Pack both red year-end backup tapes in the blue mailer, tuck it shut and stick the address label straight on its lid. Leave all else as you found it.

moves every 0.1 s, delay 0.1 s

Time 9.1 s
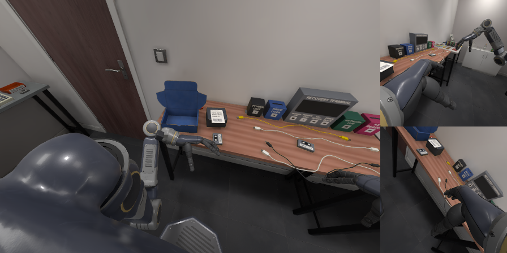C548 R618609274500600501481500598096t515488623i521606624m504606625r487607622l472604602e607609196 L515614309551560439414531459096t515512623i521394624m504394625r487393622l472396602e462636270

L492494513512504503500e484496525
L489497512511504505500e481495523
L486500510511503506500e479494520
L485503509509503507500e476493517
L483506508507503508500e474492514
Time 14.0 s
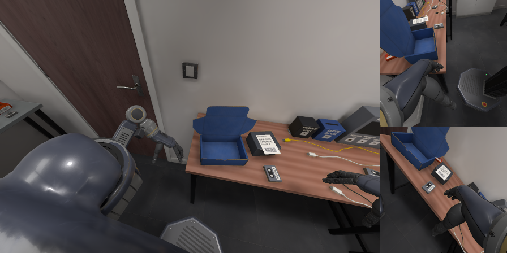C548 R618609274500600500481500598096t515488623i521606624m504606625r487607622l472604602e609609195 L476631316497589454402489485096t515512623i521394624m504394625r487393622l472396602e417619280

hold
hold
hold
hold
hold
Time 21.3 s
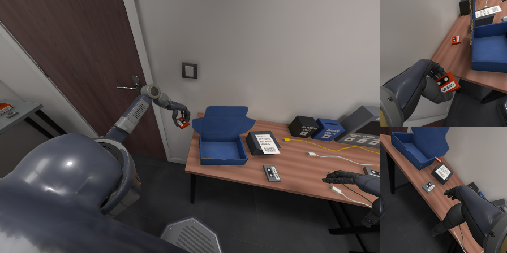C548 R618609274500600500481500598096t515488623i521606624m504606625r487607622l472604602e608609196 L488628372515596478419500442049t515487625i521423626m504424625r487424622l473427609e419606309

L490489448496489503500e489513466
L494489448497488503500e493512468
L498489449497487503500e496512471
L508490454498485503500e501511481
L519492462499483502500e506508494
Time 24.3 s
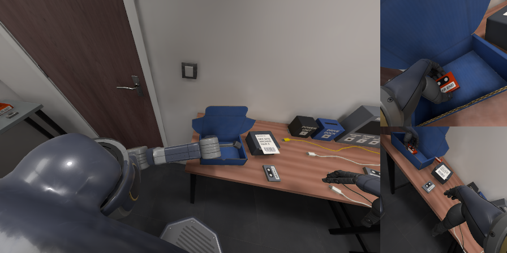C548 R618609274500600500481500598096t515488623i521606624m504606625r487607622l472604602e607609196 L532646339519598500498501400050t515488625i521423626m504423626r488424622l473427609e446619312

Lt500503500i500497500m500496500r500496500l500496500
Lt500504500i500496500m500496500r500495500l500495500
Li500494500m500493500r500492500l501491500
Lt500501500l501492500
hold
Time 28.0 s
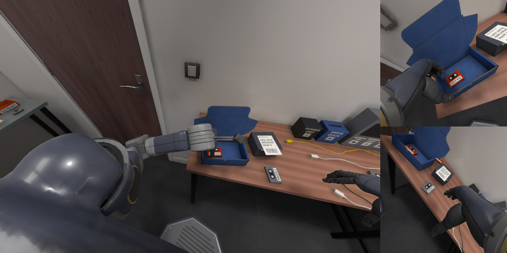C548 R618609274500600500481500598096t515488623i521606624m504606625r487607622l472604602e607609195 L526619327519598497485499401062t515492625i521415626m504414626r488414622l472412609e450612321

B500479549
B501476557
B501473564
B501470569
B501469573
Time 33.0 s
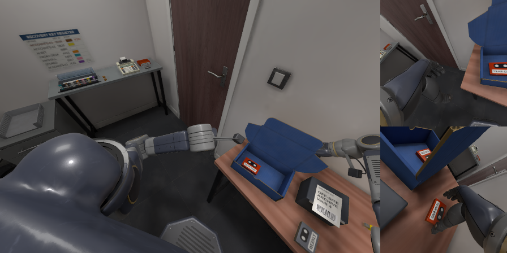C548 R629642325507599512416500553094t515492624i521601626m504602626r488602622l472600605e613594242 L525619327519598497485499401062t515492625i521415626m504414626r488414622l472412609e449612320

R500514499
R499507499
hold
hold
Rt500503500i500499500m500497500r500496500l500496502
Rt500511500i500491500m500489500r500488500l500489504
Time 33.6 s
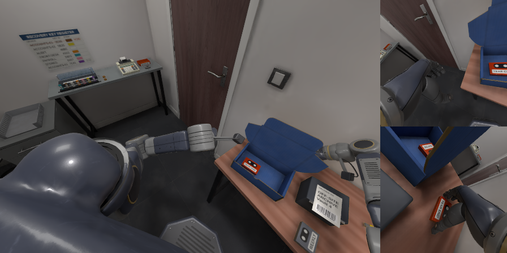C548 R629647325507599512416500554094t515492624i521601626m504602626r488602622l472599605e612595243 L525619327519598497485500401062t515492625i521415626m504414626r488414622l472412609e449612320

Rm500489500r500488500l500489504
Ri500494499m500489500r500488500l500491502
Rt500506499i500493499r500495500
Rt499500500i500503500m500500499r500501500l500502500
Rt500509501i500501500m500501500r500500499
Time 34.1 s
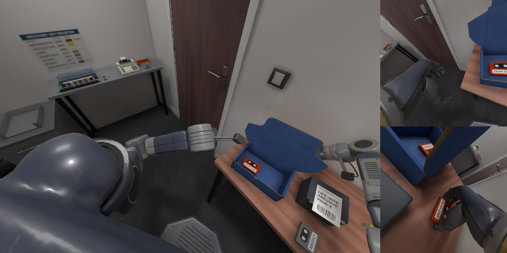C548 R629647325507599512416500554073t515501624i521589626m504589626r487589622l472586609e612595243 L525619327519598497485499401062t515492625i521415626m504414626r488414622l472412609e449612320

Rt500517501i500496501m500498500r500499500
Rt501521500i500491501m500494500r500497500
Rt500518499i500491500m500493499r500496500
Rm500492499
hold
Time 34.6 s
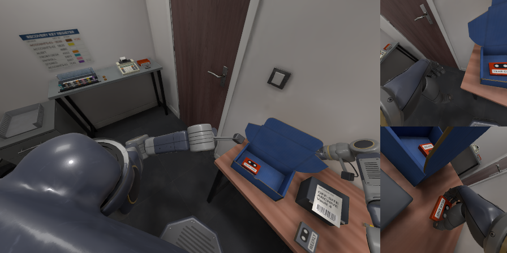C548 R629647325507599512416500554071t516505625i521591626m504591625r487590621l472589609e612595243 L525619327519598497485499401062t515492625i521415626m504414626r488414622l472412609e449612320

Rr501496500
R499498499m500494500
R499492499
R499483499
R500469499
R501457497
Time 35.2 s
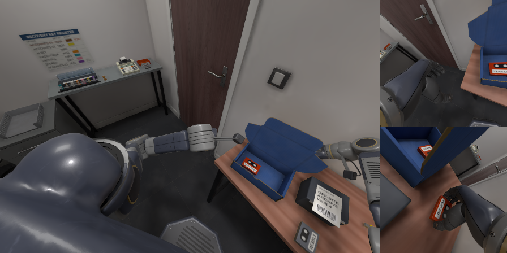C548 R629644325507599512416500554071t516505625i521591626m504591625r488590621l472589609e612595242 L525619327519598497485499401062t515492625i521415626m504414626r488414622l472412609e449612320

R504453494
R506456493t499518500
R506466494
R504479495e505487499
R502490497500501500500
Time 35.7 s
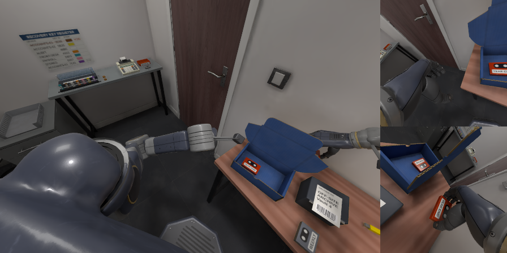C548 R632622323507599512416500554071t516504625i521591626m504591625r488590621l472589609e616587241 L525619327519598497485500401062t515492625i521415626m504414626r488414622l472412609e449612320

hold
hold
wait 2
Rt498518499m501494499
hold
R498499499
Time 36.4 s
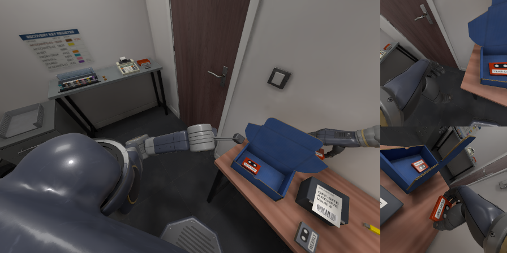C548 R633619323508599512416500554071t515504625i521591626m504591625r488590621l472589609e617585241 L525619327519598497485500401062t515492625i521415626m504414626r488414622l472412609e449612320

hold
hold
hold
B498499495
B491495482
B482490464
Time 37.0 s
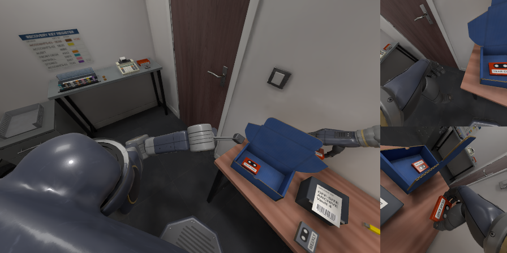C548 R633619322508599512416500554071t515504625i521590626m504591625r488590621l472589609e618585240 L525619326519598497485499401062t515492625i521415626m504414626r488414622l472412609e449612320

B474486450
B471485443
Rt500518499m500494500 B472485445
B477488454
B484492469
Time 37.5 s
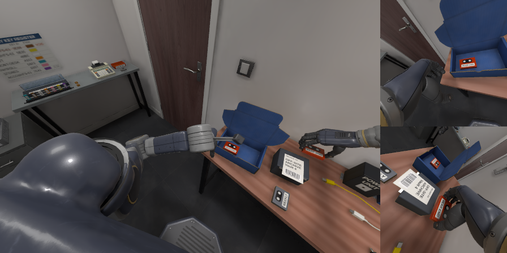C548 R632619323507599512416500554071t515504625i521590626m504591625r488590621l472589609e617585241 L525619327519598497485500401062t515492625i521415626m504414626r488414622l472412609e448612321

B494497486
hold
hold
hold
R500498496
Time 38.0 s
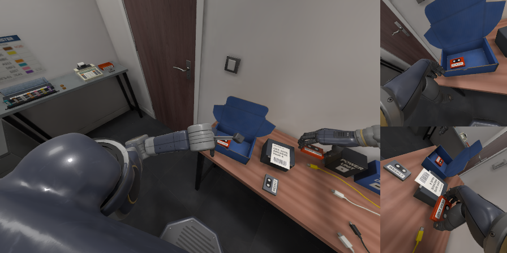C548 R633620323507599512416500554071t515504625i521590626m504591625r488590621l472589609e617585240 L525620327519598496485499401062t515492625i521415626m504414626r488414622l472412609e449612320

hold
hold
Rt501518500r500496501
hold
hold
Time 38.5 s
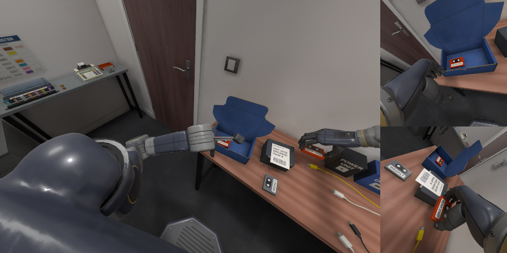C548 R633619323507599512416500554071t515504625i521590626m504591625r488590621l472589609e617585241 L525619327519598497485500401062t515492625i521415626m504414626r488414622l472412609e449612320

R491498498501504500500 L497499507499501497500t500497500i500502500m500504500r500504500l500503500
R481497497501509500500 L495498516498503494500t500489500i500510500m500512500r500512500l500511500
R472496497502514500500 L493497528497505490500m500512500r500512500l500511500
R466495497502517500500 L491497539495506487500t500490500i500511500m500513500r500512500l500510499
R463495497502518501500 L490497545494507485500t500490500i500514500m500513500r500512500l500510500
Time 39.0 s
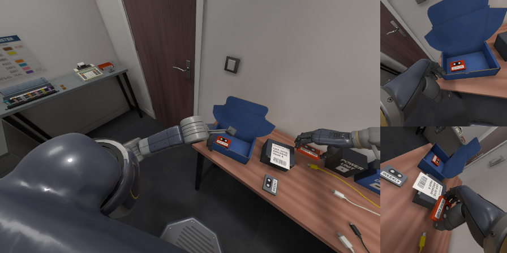C548 R626619322509599512424499565071t516504625i521590626m504591625r488590622l472589609e617592234 L524619334527596493481498402045t515484625i521423626m504424626r488424622l472422610e440614315

R463496498503518501500 L490497547495507484500t500490500i500513500m500508500r500511500l500511500e479505481
R464496498503518501500 L490497547495506484500t500489499i500508499m500506499r500505500l500505500e485502488
R464495497502518501500 L490496547495506484500t500495499i500504499m500503499r500503500l500504500e492499495
R464495497502518501500 L490496546495507483500t501487496i500509497m500507498e497497502
R464496498502518501500 L490497546495507483500t500500499i500501500m500501500e501495508
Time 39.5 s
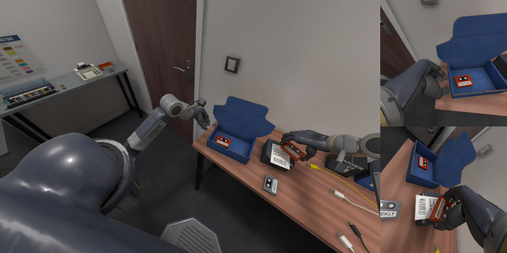C548 R606617321513598513450495587071t516504625i521590626m504591625r488590622l472589609e613604226 L520617359551583477467495406017t515470624i521438625m504437625r488437622l472434609e431616307

R465496500502518501500 L491497546495506484500t501492498i500504499m500502499e505492514
R467497501502518501500t499518500r500497500 L492497546495506484500t499504502i500496501m500498501
R469498503501519501500 L492497545495506484500t500499500i500501500m500501500
R470499505501519501500 L492498542496506486500t501492498i500504499m500503500
R471500507500518501500e493497525 L494498532497505489500t500502501i500498501m500499500
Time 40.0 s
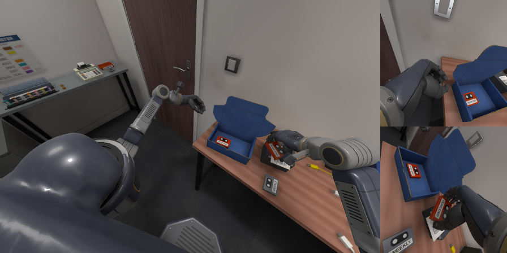C548 R588615321516598511484491598071t516504625i521590626m504591625r487590622l472589609e608609229 L516614384570560462454498411010t515465623i521441625m504440625r488438622l472436609e434611316

R474501509499518501500e492494530 L496499520498503492500
R476502511499519501500e489494534 L498499509t499507502
R478503514499519501500e486493535
R480504516498518502500e484491535
R482505518498518502500
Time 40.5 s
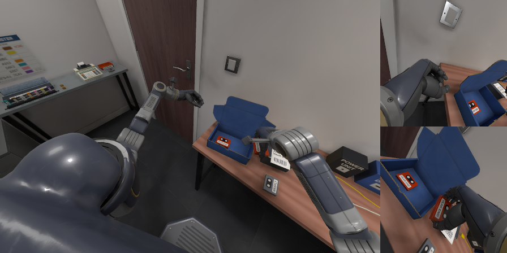C548 R574616327517598504519493598071t516504625i521590626m504591625r487590622l472589609e602607245 L514614395575550456449501414013t515467624i521439626m504439625r488438622l472436609e439606322

R483505520498518502500t498518499
R483506520497518502500
R485509521497518502500
R488512521498516502500
R495515515499510501500
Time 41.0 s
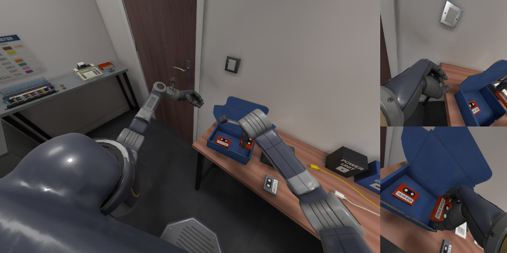C548 R564620338513599493552499585071t515504625i521590626m504591625r487590622l472589609e590602263 L514614394575550456449501414014t515468624i521439626m504439625r488438622l472436609e439606322

R501515509
R503509503 L501499498
hold
R500499498501500500500
hold
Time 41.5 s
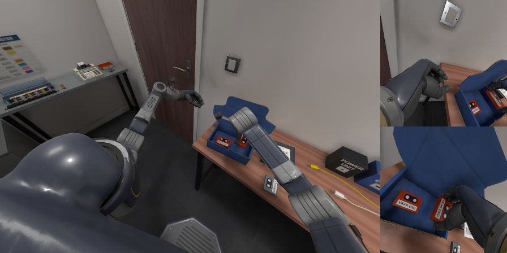C548 R563626344511599491560501580071t515504625i521590626m504591625r487590622l472589609e585602266 L514614394575550456449501414014t515468624i521439626m504439625r488438622l472436609e439606322

hold
hold
hold
R502499498t500518500i499492501r501497500 L501498498
L502498497
hold
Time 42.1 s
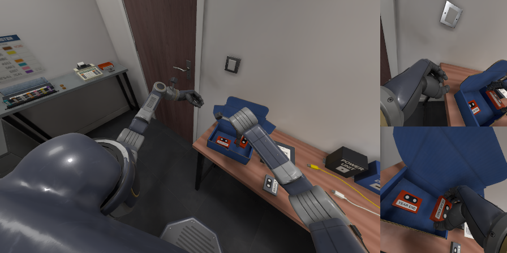C548 R563626343511599492560500580071t515505625i521591626m504591625r488590622l472589609e586602266 L515614394575550456449501414014t515468624i521439626m504439625r488438622l472436609e439606322

hold
hold
R503506501
R504516504
R503528503e499507495
R501534501e499510493
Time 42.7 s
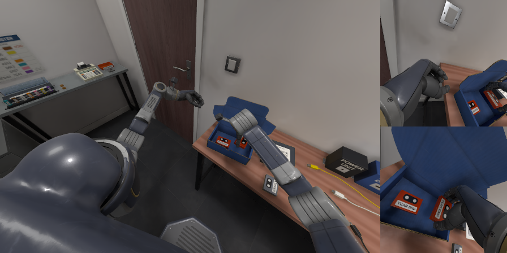C548 R564630345511599491560500580071t515505625i521591626m504591625r488590622l472589609e585603265 L515614394575550456449501414014t515468624i521439626m504439625r488438622l472436609e439606322

R501530499
R501521498
R500515498
R500512499t501514500i500494500m500495500r500498500
R500507499t500505500i500498500m500498500r500499500
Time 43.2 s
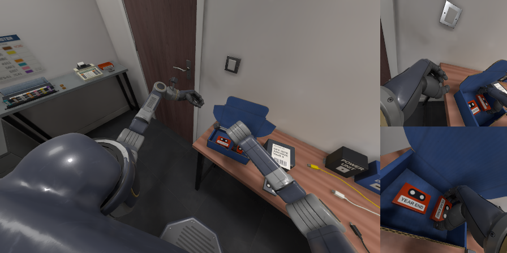C548 R564644345511599492560500580071t515505625i521591626m504591625r488590622l472589609e584608262 L515614394575550456449501414014t515468624i521439626m504439625r488438622l472436609e439606322

Rt500499500i500501500m500501500r500501500l500501500
Rt499498500i500502500m500502500r500502500l500502499
Rt499498500i500503500m500503500r500503500l500503499
Rt500499500
Rt500499500i500501500m500503500r500504500l499506498
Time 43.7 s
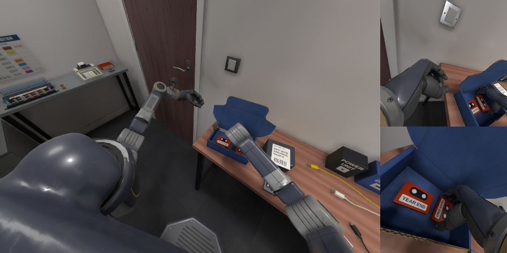C548 R564646345511599492560500580076t515502625i521593626m504593626r488592622l473589609e584608261 L515614394575550456449501414014t515468624i521439626m504439625r488438622l472436609e439606322

Rt500497500l500506498
Ri500501500r500503500
hold
Rm500501500
R501498498 L501499498
R500491498 L506499495499500500500
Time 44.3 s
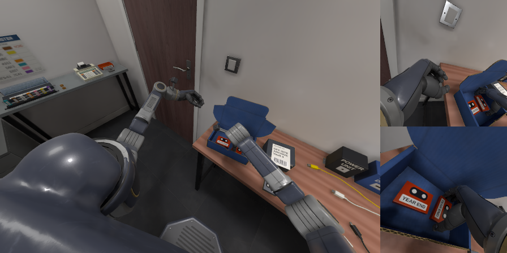C548 R564646345511599492560500580082t515499625i521595626m504596626r488597622l473595607e584608261 L515614394575550456449501414014t515468624i521439626m504439625r488438622l472436609e439606322

R500481498 L513499492
R499466496t500499500 L522499487
R498454496t500502500i500498500m500496500r500497500l500496502e505482512 L529498483
R495449498502500500500t500509500i500490500m500489500r500489500l500488502e504478515 L525498484
R493448500504499501500m500488500r500489500e502478515 L516499489
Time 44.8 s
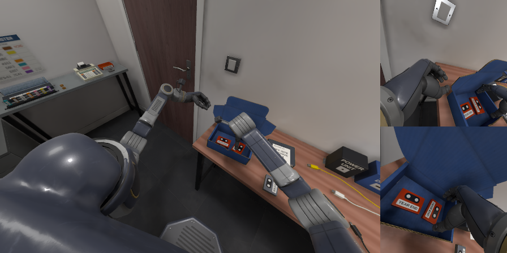C548 R564629344511599492560499580079t515500625i521594626m504594626r488595622l473593608e586604265 L525613389574550456449500414014t515468624i521439626m504439625r488438622l472436609e442609321

R489449504506497502500t500508499i500491499m500488499r500489500l500489500 L507499495
R486449507508496502500t500508499i500491499m500488499r500488500l500488500
R484450508509496503500t500509500i500489500m500488500r500488500l500487500 L500499498
R485451508509496503500t500511500i500488500m500489500r500488500l500489500
R485451509509496503500t500511500i500488500m500489500r500488500l500495500e496477513
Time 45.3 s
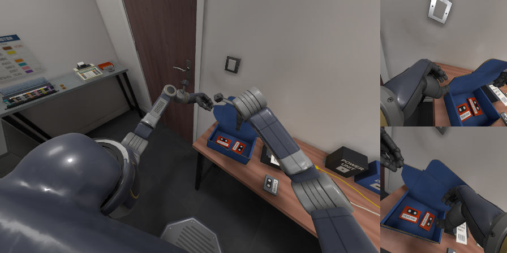C548 R556601349507600507555491583046t515514624i521576626m504574625r488575622l473571609e585593272 L528613387575550456449500414014t515468624i521439626m504439625r488438622l472436609e443610320

R485452511510497503500t500510500i500494500m500495500r500494500l500497500e495475513
R488457519509497502500t500510500i500495500m500496500r500495500
R493464528507497502500t500503500m500499500
R499478538505498501500t501514496i500490498m500494499
R505494542t501505499i500497500m500499500
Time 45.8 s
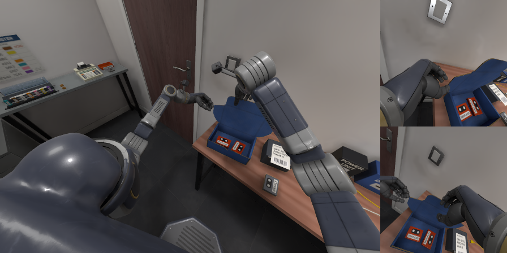C548 R550578361502598522551480584023t515527624i521565625m504565625r488565622l473567609e581580279 L528613387575550456449500414014t515468624i521439626m504439625r488438622l472436609e442610320

R506506530t501513496i500494498m500497499
R504511514t499495502i500503501m500502501
R502508503t499494502
Ri500504501
R501501498
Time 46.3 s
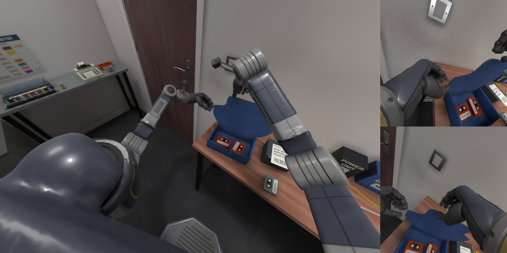C548 R551581373502597523550479584017t515531624i521563625m504564625r488564622l473567609e576576282 L528613387575550456449500414014t515468624i521439626m504439625r488438622l472436609e442610320

hold
hold
hold
L505499495
L511499492501501500500
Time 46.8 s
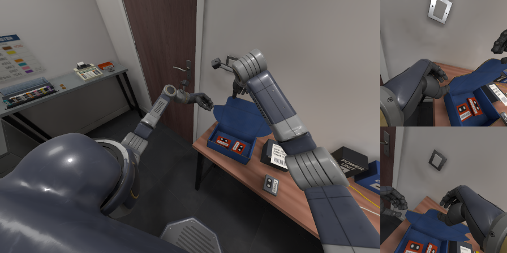C548 R551581373502597523550479584019t515530624i521564625m504564626r488564622l473567609e576576282 L528613387575550456449500414014t515468624i521439626m504439625r488438622l472436609e442610320

L519500488e503501500
R501500498 L524499485
R500506497 L526499483
R500512497500499501500 L525499483
R499514497 L520499487
